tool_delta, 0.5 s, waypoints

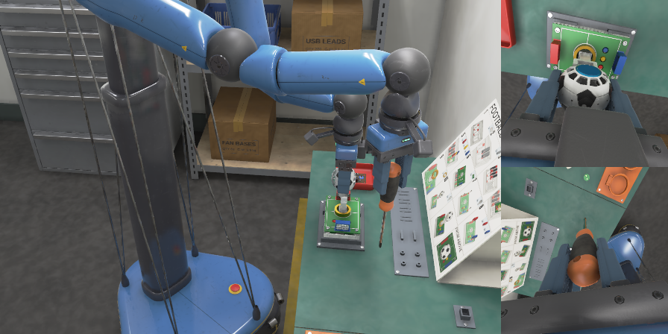R 235 659 827, 0 100 -1, -91 0 -41, 33. L 207 896 1137, 0 100 -1, -15 -1 -99, 60. Base. Camera 1045, -2 60 80, 100 3 0

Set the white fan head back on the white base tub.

R500500500500500500467 L500500507500500500524 B500500500
